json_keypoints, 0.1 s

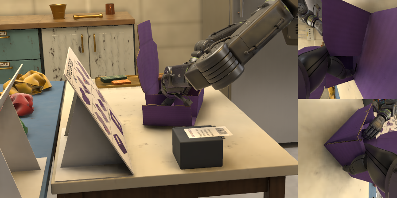R 510 -116 19, 47 -2 -88, -9 99 -8, 10, tips 10 34 104, 17 56 104, 3 57 105, -10 55 102, -23 58 92. L 508 121 24, 62 0 -79, 0 100 0, 20, tips 13 -23 104, 18 -56 105, 4 -56 106, -11 -56 102, -23 -57 92. Base. Camera -104 1609 497, 39 -89 -26, -92 -39 -3
{"right": {"points": [453.1, -113.5, 124.9, 511.0, -131.5, 20.3, 508.2, -101.3, 17.9], "thumb": [10.3, 33.6, 103.9], "index": [17.3, 55.9, 104.2], "middle": [3.4, 57.2, 104.6], "ring": [-10.4, 54.9, 101.6], "little": [-22.7, 57.9, 91.5]}, "left": {"points": [433.6, 120.2, 118.7, 507.6, 140.6, 24.3, 507.7, 100.6, 24.2], "thumb": [13.0, -23.0, 104.4], "index": [17.5, -55.8, 105.2], "middle": [3.8, -55.5, 105.5], "ring": [-10.6, -55.7, 102.4], "little": [-23.2, -57.3, 91.9]}, "base": [0.0, 0.0, 0.000]}

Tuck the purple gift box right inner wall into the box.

{"right": {"points": [450.8, -115.2, 107.2, 511.5, -126.8, 3.9, 509.6, -106.9, 2.5], "thumb": [13.3, 42.5, 101.0], "index": [17.3, 56.1, 104.2], "middle": [3.4, 58.2, 104.6], "ring": [-10.3, 54.6, 101.5], "little": [-22.7, 58.5, 91.5]}, "left": {"points": [435.3, 119.9, 118.0, 509.0, 140.0, 23.4, 509.1, 100.6, 23.4], "thumb": [12.4, -23.8, 104.4], "index": [17.6, -55.4, 105.5], "middle": [3.8, -55.7, 105.6], "ring": [-10.6, -55.8, 102.4]}, "base": [-0.1, 0.0, 0.000]}
